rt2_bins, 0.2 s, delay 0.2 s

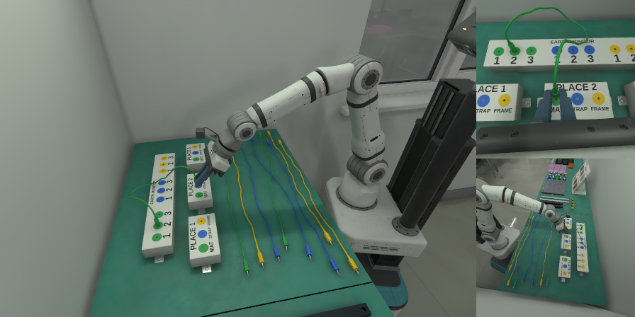R 662 233 907, 59 17 -79, 33 -94 5, 12. Base. Camera 471 822 1424, 9 -81 -59, -99 -10 -1

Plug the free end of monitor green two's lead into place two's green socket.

0 128 128 127 128 126 126 254 128 128 128
